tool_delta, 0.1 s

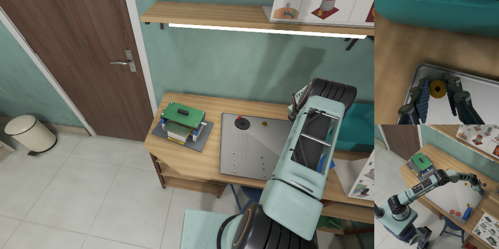R 643 708 586, 47 87 18, 34 1 -94, 25. Base. Camera 737, 0 77 64, 100 0 0

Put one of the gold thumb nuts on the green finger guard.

R501500499500500500492 B500500500
